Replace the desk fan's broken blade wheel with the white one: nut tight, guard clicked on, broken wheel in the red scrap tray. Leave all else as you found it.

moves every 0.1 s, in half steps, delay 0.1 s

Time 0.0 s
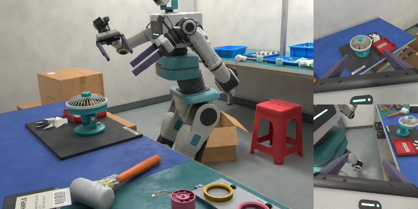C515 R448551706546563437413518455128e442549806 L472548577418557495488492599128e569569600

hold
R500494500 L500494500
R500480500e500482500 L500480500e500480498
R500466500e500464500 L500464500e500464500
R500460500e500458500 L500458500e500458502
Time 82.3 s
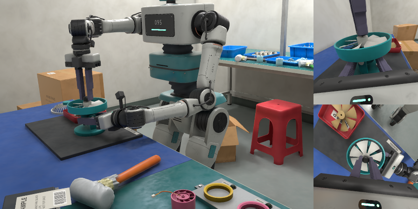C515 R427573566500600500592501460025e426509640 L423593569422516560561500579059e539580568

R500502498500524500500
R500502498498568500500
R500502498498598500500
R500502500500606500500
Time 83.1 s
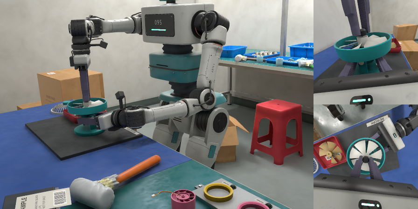C515 R427573566500600500500500400025e425509641 L423593569422516560561500579059e539580568

R500502498498608500500
R500502498498606500500
R500502498500606500500
R500502498500608502500
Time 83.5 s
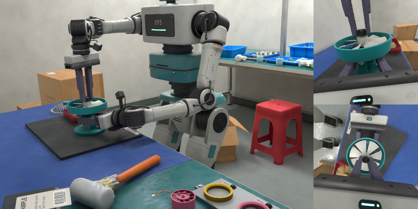C515 R427574566500600500427500432025e425510640 L423593569422516560561500579059e539580568

R500502498498608502500
R500502498498606502500
R500502498498606502500
R500502498498608502500
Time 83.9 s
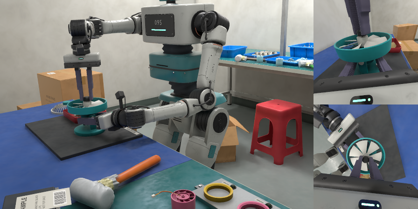C515 R427574566500600501400500507025e426510640 L423593569422516560561500579059e539580568

R500502498498608502500
R500502498500606502500
R500502498500606502500
R500502498500608502500
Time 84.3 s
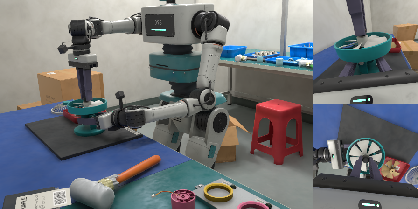C515 R427574566500600500437500578025e425511640 L423593569422516560561500579059e539580568

R500502498500608500500
R500502498500606502500
R500502498500606502500
R500502500500608500500
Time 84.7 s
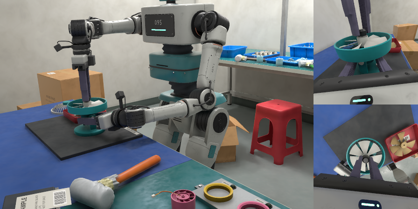C515 R427574566500600500514500599025e425511640 L423593569422516560561500579059e539580568

R500502500500608500500
R500502498500606500500
R500502498500582500500
R500502498500540500500
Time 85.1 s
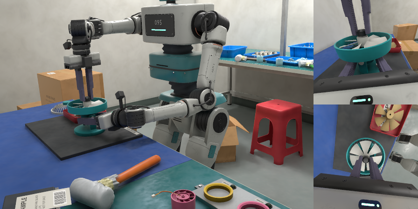C515 R427574566500600500580500560025e425511640 L423593569422517560561500579059e539580568

hold
hold
R500502500500500500510
R500502500500500500509
hold
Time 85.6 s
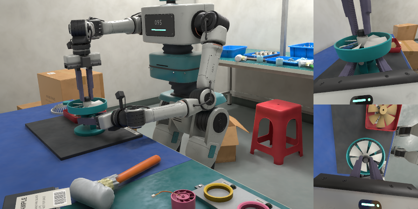C515 R427574566500600500586500551025e425511640 L423593569422517560561500579059e539580568

hold
R498500498500492500500
R498500498500454500500
R500500500500414500500
